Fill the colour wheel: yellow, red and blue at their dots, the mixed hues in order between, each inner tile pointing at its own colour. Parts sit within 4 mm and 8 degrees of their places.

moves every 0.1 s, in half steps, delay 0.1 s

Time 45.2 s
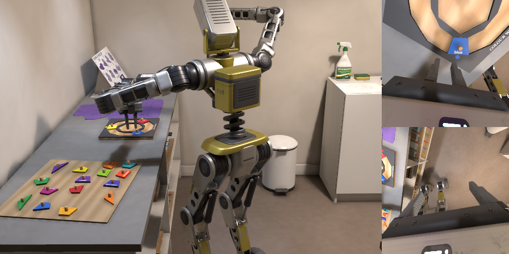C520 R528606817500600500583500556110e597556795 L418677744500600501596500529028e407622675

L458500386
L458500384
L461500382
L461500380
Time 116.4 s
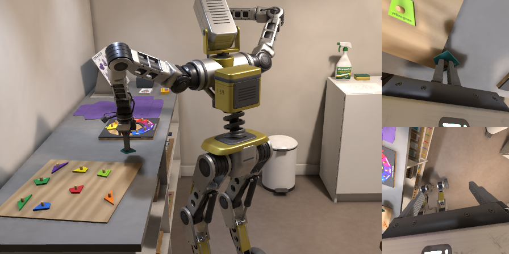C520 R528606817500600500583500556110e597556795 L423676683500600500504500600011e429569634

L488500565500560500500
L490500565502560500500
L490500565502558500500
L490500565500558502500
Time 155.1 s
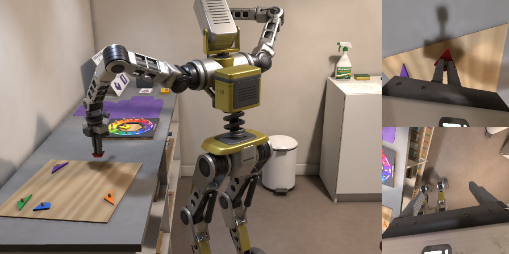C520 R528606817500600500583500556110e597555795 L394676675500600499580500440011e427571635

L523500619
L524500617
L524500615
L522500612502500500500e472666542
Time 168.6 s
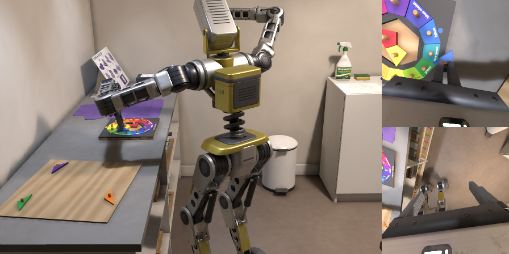C520 R528606817500600500583500556110e597555795 L409676747521598498489500401011e408623677

L523500578500562500500
L522500572500560500500
L516502564500554500500
L512504549502542500500
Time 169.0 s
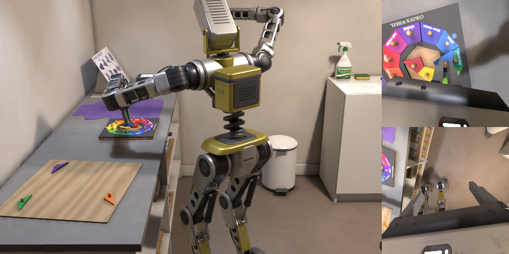C520 R528606817500600500583500556110e597555795 L414676764518598488445500416011e411625699

L509508535502530502500
L506518519502518500500
L503524508500510500500
L500526502
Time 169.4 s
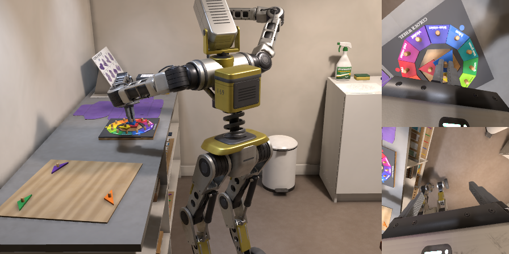C520 R528606817500600500583500556110e597555795 L416678773514598485426500433011e414625709

L500522502
L500512500
hold
hold
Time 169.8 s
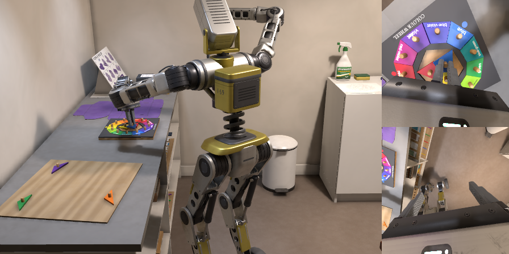C520 R528606817500600500583500556110e597556795 L416683773514598484425500434011e415626710

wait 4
L502502500
L502506500
L502512500
L500514500
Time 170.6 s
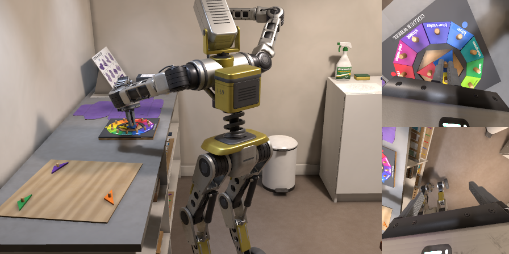C520 R528606817500600500583500556110e597556795 L416683773514598484425500434011e416626710

L500512500
hold
L500504500
hold
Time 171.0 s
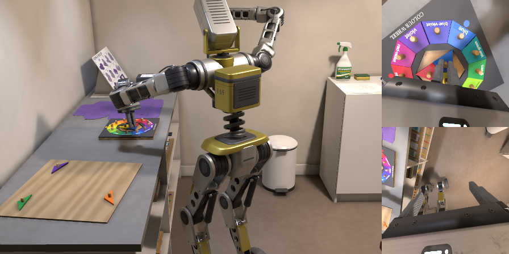C520 R528606817500600500583500556110e597555795 L416685773514598484425500434011e416627710

hold
L500492498
L500484498
L498484500
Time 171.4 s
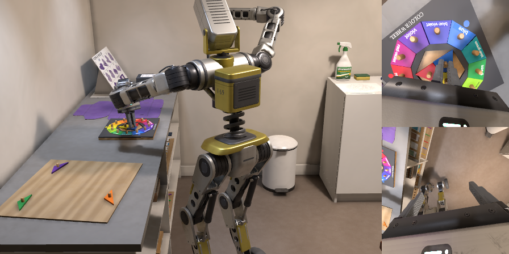C520 R528606817500600500583500556110e597556795 L416685773514598484425500434011e416627710

L500490502
hold
L500498500
hold
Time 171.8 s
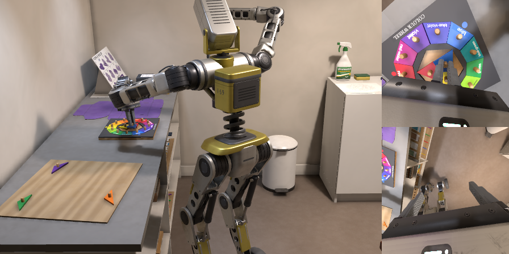C520 R528606817500600500583500556110e597556795 L416683773514598484425500434011e415626710

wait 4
L500502500504500502500
L500502502506500505500
L500504502508500505500
L500506502506500505500
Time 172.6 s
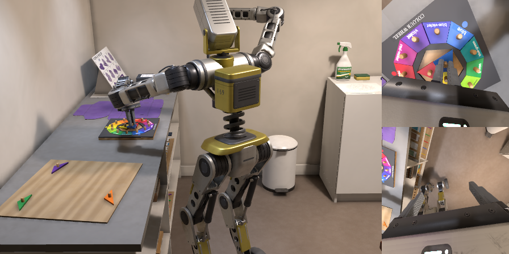C520 R528606817500600500583500556110e597556795 L416683773512598486425500434011e415626709

L500510500504500502500
L500514500
L500512500
L500506500
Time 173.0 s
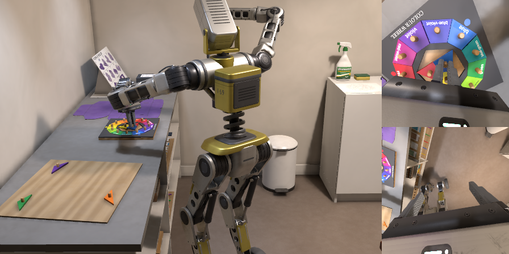C520 R528606817500600500583500556110e597556795 L416684773510599490425501434011e415627707

L500502500
hold
hold
L500500500500500500517
hold
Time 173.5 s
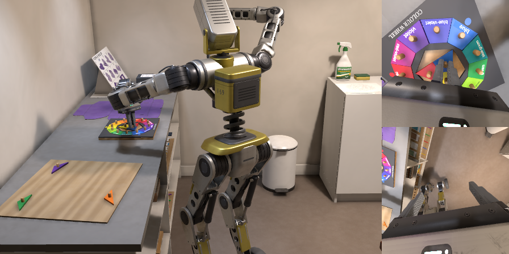C520 R528606817500600500583500556110e597556795 L416686773510599490425501434011e415628707

hold
hold
L500492500
L500476500
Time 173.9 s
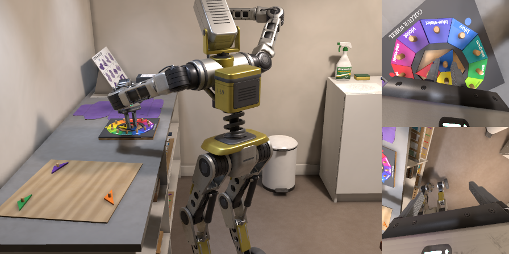C520 R528606817500600500583500556110e597556795 L416686773510599490425501434028e415628707

L498466496500496500500
L497466490500488502500
L492472475500474502500
L484482452500462500500
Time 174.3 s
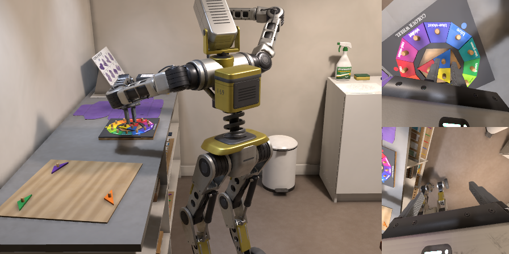C520 R528606817500600500583500556110e597556795 L415679772510599490430500429028e413625706

L476494430502452500500
L472498409502446502500
L469500395500444502500
L470500389500442502500
